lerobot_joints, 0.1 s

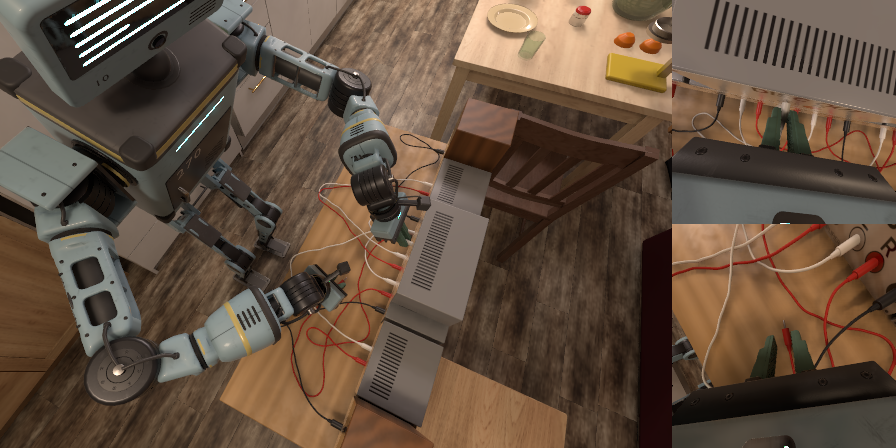R joints 104 42 -98 98 85 -46 -15, 535 -116 40, 17 46 -87, 94 -34 0, 22. L joints 102 11 -75 76 46 -85 63, 654 29 146, 49 1 -87, 1 -100 0, 10. Torso joints 400. Base. Camera 641 -306 844, -21 39 -90, 90 43 -2
{"right_j1.pos": 104.4, "right_j2.pos": 41.6, "right_j3.pos": -98.4, "right_j4.pos": 98.4, "right_j5.pos": 85.3, "right_j6.pos": -46.0, "right_j7.pos": -14.8, "right_grip.pos": 20, "left_j1.pos": 102.1, "left_j2.pos": 10.6, "left_j3.pos": -74.7, "left_j4.pos": 76.4, "left_j5.pos": 46.4, "left_j6.pos": -84.9, "left_j7.pos": 62.6, "left_grip.pos": 9, "t1.pos": 399.6, "forward.pos": 0.0, "left.pos": 0.0, "turn_left.pos": 0.0}

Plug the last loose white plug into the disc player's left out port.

{"right_j1.pos": 104.3, "right_j2.pos": 41.4, "right_j3.pos": -98.4, "right_j4.pos": 97.8, "right_j5.pos": 85.7, "right_j6.pos": -46.0, "right_j7.pos": -15.4, "right_grip.pos": 20, "left_j1.pos": 102.6, "left_j2.pos": 9.8, "left_j3.pos": -75.1, "left_j4.pos": 73.3, "left_j5.pos": 46.1, "left_j6.pos": -82.6, "left_j7.pos": 61.3, "left_grip.pos": 0, "t1.pos": 399.5, "forward.pos": 0.0, "left.pos": 0.0, "turn_left.pos": 0.0}
